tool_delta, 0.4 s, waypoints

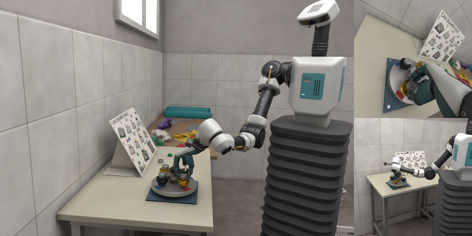R 37 432 999, 2 100 0, -78 1 63, 25, tips 14 27 124, 24 67 126, 6 67 126, -10 43 56, -22 41 51. Base. Camera 1379, 0 20 98, 100 -2 0

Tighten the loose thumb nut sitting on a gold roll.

R498501493499500389501t501503500i500497499m500498499r500498510l501498508 B500500500
